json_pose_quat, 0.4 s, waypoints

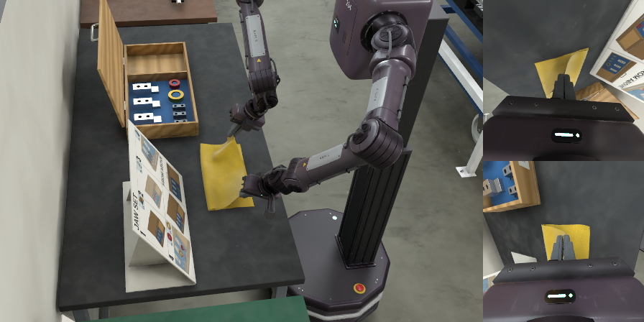R 430 -62 71, 47 -17 -87, -88 0 -48, 2. L 432 216 70, 41 -50 -76, 88 0 48, 0. Base. Camera 677 1367 1348, -14 -70 -70, -99 15 5
{"right": {"position": [0.430, -0.062, 0.071], "rotation": [0.115, -0.669, 0.697, -0.232], "gripper": 0.002}, "left": {"position": [0.432, 0.216, 0.070], "rotation": [0.344, 0.708, 0.617, -0.008], "gripper": 0.000}, "base": [0.000, 0.000, 0.000]}

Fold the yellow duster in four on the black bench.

{"right": {"position": [0.393, -0.063, 0.032], "rotation": [0.149, -0.656, 0.690, -0.268], "gripper": 0.001}, "left": {"position": [0.396, 0.216, 0.032], "rotation": [0.377, 0.707, 0.598, 0.029]}}
